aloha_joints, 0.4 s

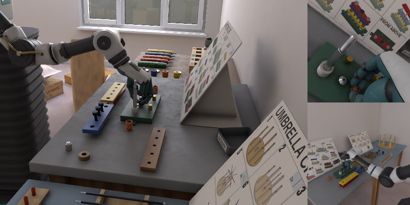R joints 42 14 69 9 -72 4, 644 -363 834, -1 0 -100, 99 -17 -1, 8, tips 15 34 123, 23 56 125, 6 59 125, -10 40 62, -21 40 56. Torso joints 307. Base. Camera 675 -1300 1232, 2 92 -40, 100 -1 3
[0.732, 0.251, 1.213, 0.160, -1.248, 0.076, 0.09, 0.015, 0.034, 0.123, 0.023, 0.056, 0.125, 0.006, 0.059, 0.125, -0.010, 0.040, 0.062, -0.021, 0.040, 0.056, 0.307, 0.000, 0.000, 0.000]

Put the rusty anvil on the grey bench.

[0.739, 0.255, 1.232, 0.162, -1.275, 0.077, 0.00, 0.016, 0.044, 0.120, 0.023, 0.052, 0.123, 0.006, 0.053, 0.122, -0.010, 0.040, 0.059, -0.021, 0.041, 0.054, 0.307, 0.000, 0.000, 0.000]
